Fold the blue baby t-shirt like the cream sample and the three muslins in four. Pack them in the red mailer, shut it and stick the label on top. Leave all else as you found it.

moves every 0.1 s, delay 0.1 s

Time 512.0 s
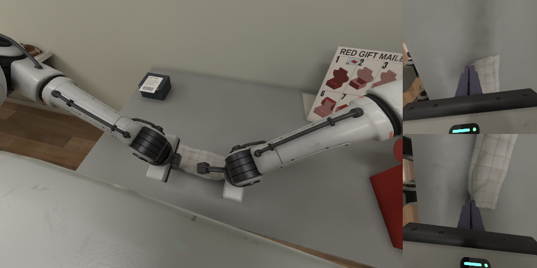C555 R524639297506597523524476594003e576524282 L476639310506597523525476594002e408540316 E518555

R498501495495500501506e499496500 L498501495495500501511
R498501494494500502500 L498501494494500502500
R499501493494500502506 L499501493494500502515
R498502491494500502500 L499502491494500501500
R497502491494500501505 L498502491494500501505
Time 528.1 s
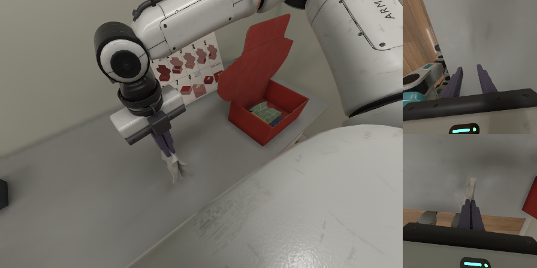C550 R478592310508599507577489563002e540505332 L398608234514598511437500578040e386535152 E464550

hold
hold
hold
hold
hold
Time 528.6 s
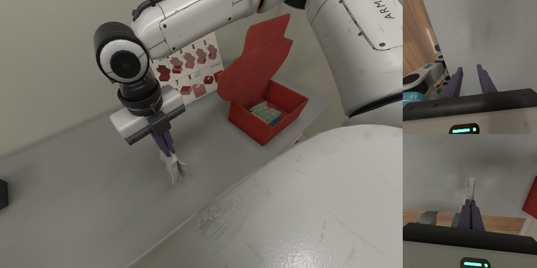C550 R478592310508599507577489563002e540505332 L398608234514598511437500578040e386535152 E464550

hold
hold
hold
hold
hold
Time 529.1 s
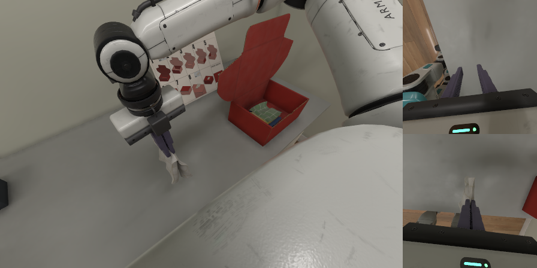C550 R478592310508599507577490563002e540505332 L398608234514598511437500578040e386535152 E464550

hold
hold
hold
hold
hold
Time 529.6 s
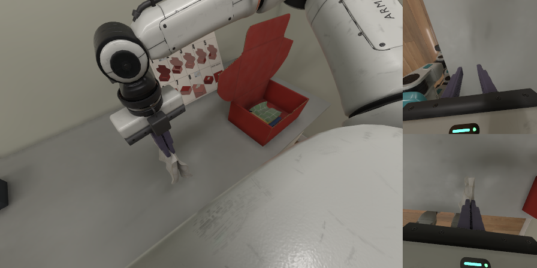C550 R478592310508599507577490563002e540505332 L398608234514598511437500578040e386535152 E464550

hold
hold
hold
hold
hold
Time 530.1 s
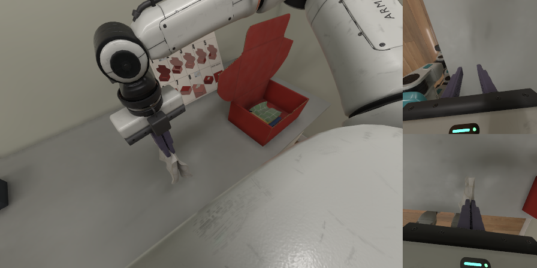C550 R478592310508599507577490563002e540505332 L398608234514598511437500578040e386535152 E464550

hold
hold
hold
hold
hold
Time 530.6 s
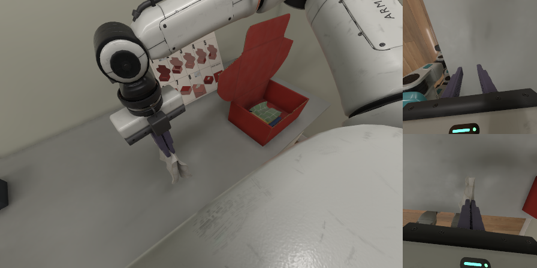C550 R478592310508599507577490563002e540505332 L398608234514598511437500578040e386535152 E464550

hold
hold
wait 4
R514495513
R529491525
R536490530500500499500e544500502
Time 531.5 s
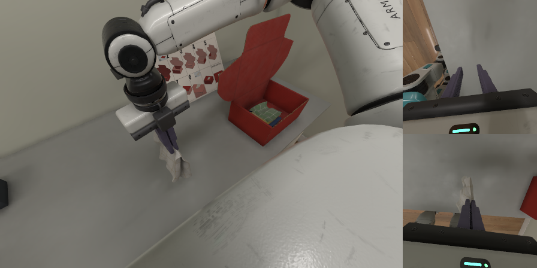C550 R482590314508599507577490563002e543505333 L398608234514598511437500578040e386535152 E464550

R535490530e540501499
R532490528501500498500e537502497
R532491528
R533491528
R532491527501500498500
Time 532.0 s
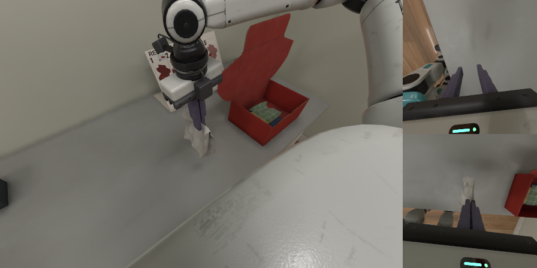C550 R500585330509599507577489563002e566507332 L398608234514598511437500578040e386535152 E464550

R531492527502500498500
R530493527
R530494527501501499500e527506491
R530494526
R530494525501500498500
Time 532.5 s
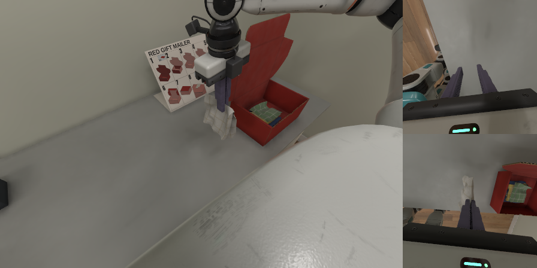C550 R517581344510599509577487562002e583512328 L398608234514598511437500578040e386535152 E464550

R529495525
R529496525502500498500
R528497525
R527498524
R527498524501500499500
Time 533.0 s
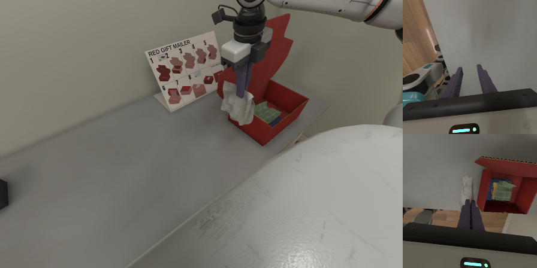C550 R533579358512599510576484562002e594518324 L398608234514598511437500578040e386535152 E464550

R527499524502500498500
R527500524e508505495
R528501524501500498500e507502495
R529500525502500498500
R529500525502500498500
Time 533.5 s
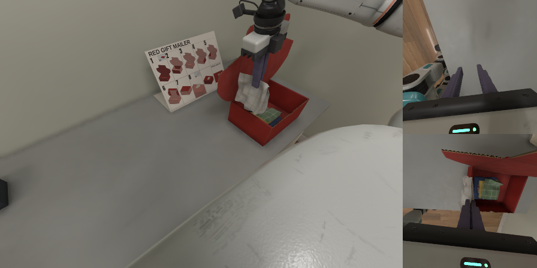C550 R548579371514598512576482562002e599522321 L398608234514598511437500578040e386535152 E464550

R528500525502500498500
R528501525502500498500
R527501524502500498500
R526501523502500498500
R525500522502500498500
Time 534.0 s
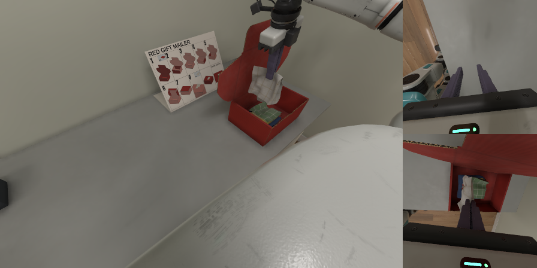C550 R563579384517598514575478562002e601524319 L398608234514598511437500578040e386535152 E464550

R524500521502500498500
R523501519502500497500
R520501517502500498500
R518501516502500498500e498496501
R515501514502500498500
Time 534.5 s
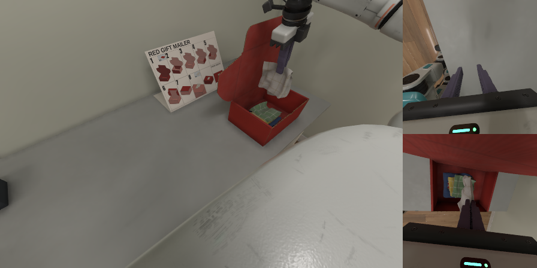C550 R575579395520597517575474561002e601525320 L398608234514598511437500578040e386535152 E464550

R513501512502500498500
R512503509
R510506508501500499500
R509511508502500499500
R508515507
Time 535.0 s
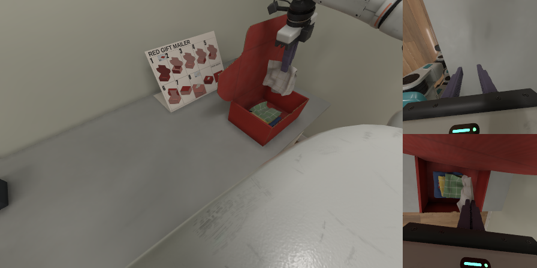C550 R582581400523596519574471561002e600524321 L398608234514598511437500578040e386535152 E464550

R508518506501500499500
R506521505501500499500
R505522504501500499500
R503521502501500499500
R501513501
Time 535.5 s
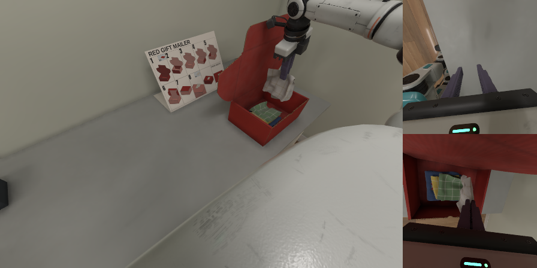C550 R585593403525595520573468560002e600527321 L398608234514598511437500578040e386535152 E464550

hold
hold
R500499500
hold
hold
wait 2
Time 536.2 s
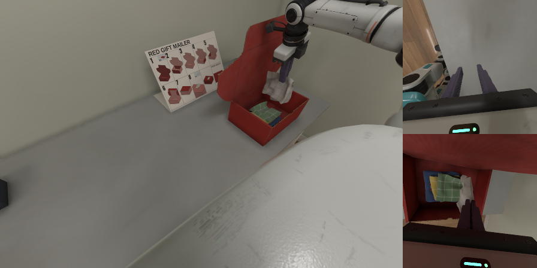C550 R586594403525595521573468560002e600527321 L398608234514598511437500578040e386535152 E464550

R505508503501500499500
R510517507
R511520507501500499500e500509501
R507518505501500499500
R505516502501500498500
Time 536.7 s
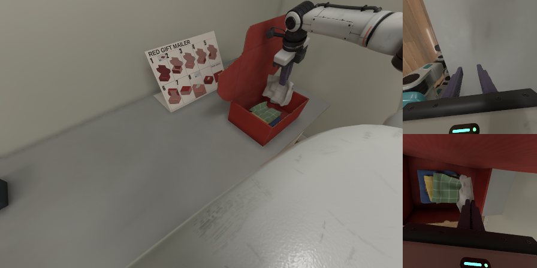C550 R589600406526594521573467560002e599529322 L398608234514598511437500578040e386535152 E464550

R502513501
R499512499501500499500
R497511497
R493509494
R491508492
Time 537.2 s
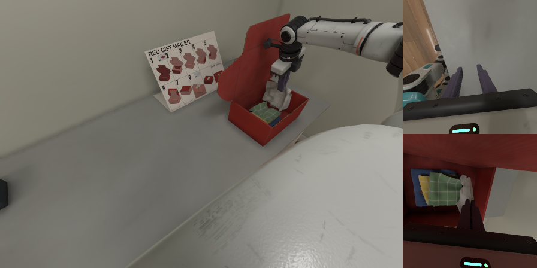C550 R589608406528593523572464559002e599531322 L398608234514598511437500578040e386535152 E464550

R490509492
R490509492
R490509492
R491510492
R491511492
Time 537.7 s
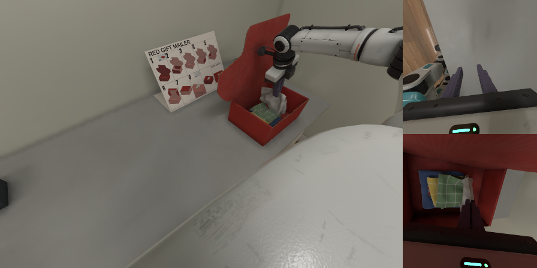C550 R584612401528593523572464559002e600532322 L398608234514598511437500578040e386535152 E464550

R491511493
R491511493
R491511493
R492511493
R492510493
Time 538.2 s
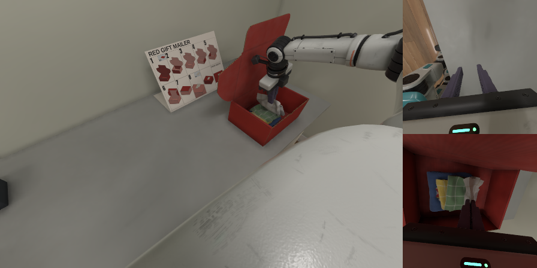C550 R579618397528593523572464559002e600533322 L398608234514598511437500578040e386535152 E464550

R491510493
R492510493500500501500
R492509493
R492509494499500501500
R492509494
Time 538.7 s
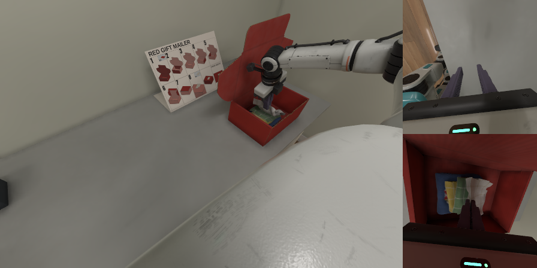C550 R575624394527594523573465559002e599534322 L398608234514598511437500578040e386535152 E464550

R492509494
R492508493
R493507494
R496505496
hold
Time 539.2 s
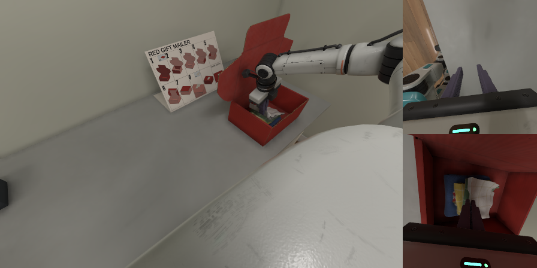C550 R570628390527594522573466559002e598535324 L398608234514598511437500578040e386535152 E464550

hold
hold
R500500500500500501515
R499500500499500502508
R498500499497500503513
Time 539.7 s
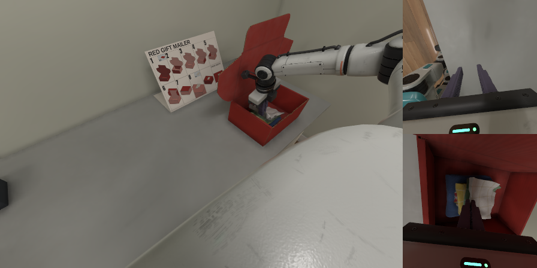C550 R570629390526594522573466559002e598535323 L398608234514598511437500578040e386535152 E464550

R498501499496500504500
R497501498496500504516
R496500497497500505500
R496500497497500505516
R496500496496500505500
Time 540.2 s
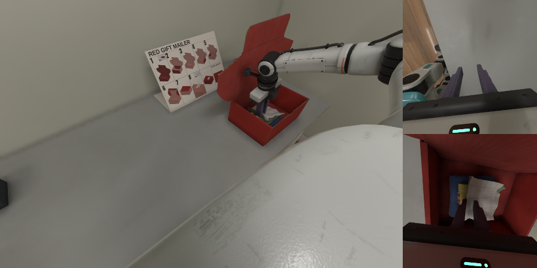C550 R568629389518597515575476561026e598535323 L398608234514598511437500578040e386535152 E464550

R495501495495500505506
R495501495496500505500
R494501496496500505500
R493501495496500504500
R492501493496500504497
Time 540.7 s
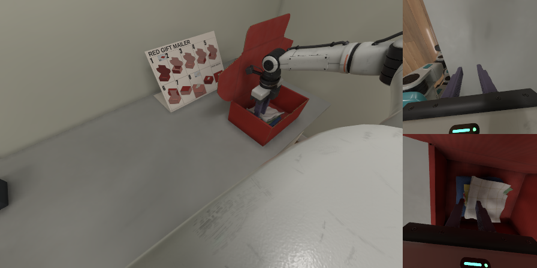C550 R565630386509599508577489563032e598535323 L398608234514598511437500578040e386535152 E464550

R492501492497500504500
R492501493497500504506
R492501495497500504500
R494500496497500504500
R497497497498500503500
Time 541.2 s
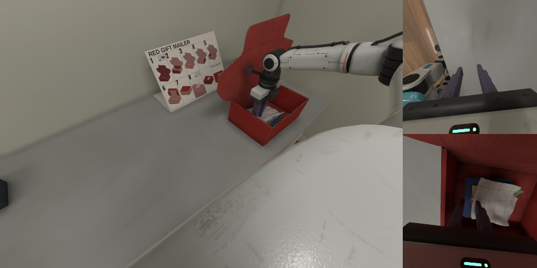C550 R561630383501600502578498563028e598536323 L398608234514598511437500578040e386535152 E464550

R500492499499500501500
R500486500
R500483500500500500506
R500481500
R500480499501500499504
